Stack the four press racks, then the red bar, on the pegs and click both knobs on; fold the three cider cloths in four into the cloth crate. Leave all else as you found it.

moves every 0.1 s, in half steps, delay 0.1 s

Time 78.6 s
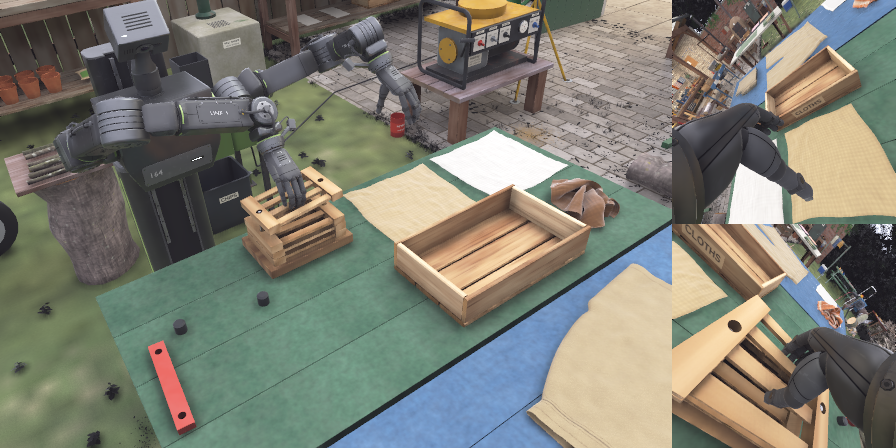C537 R468683516498600500557501418050t512509605i519571605m503572606r490572602l477567592e389623499 L531656560500600500425500566081t513510603i518411604m503410605r489410602l476412586e489643640

R498512500e506524490
R498512502e507526488
R498510502
R496510502
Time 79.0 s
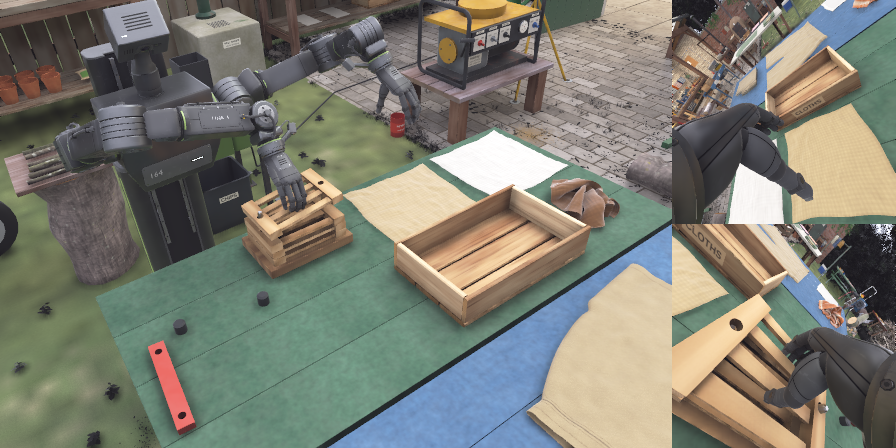C537 R468686516498600500557501418050t512509605i519572605m503572606r490570601l477567592e390626497 L531656560500600500425500566081t513510603i518411604m503410605r489410602l476412586e489643640

R496512500
R498512500
R498512500
R498512500
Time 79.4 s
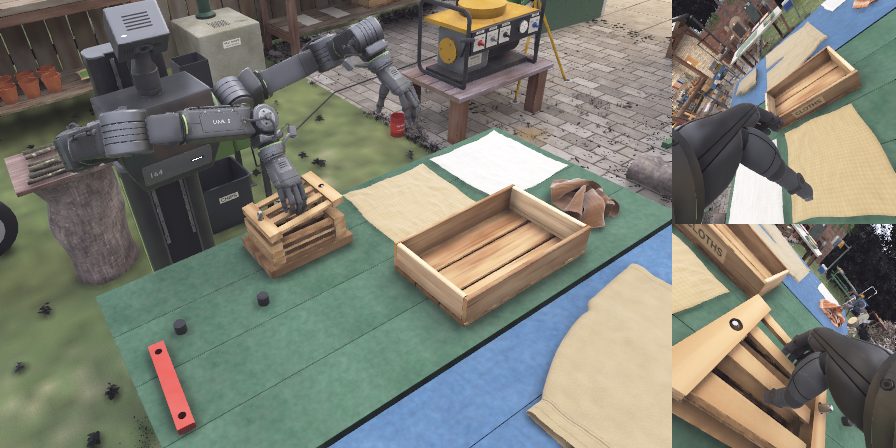C537 R468688516498600499557501418050t512509605i519572605m503572606r490570601l477567592e390628497 L531656560500600500425500566081t513510603i518411604m503410605r489410602l476412586e489643640

R496512500t503537488i499477496m500487497r500495500
R496512500
R496512502
R496512500
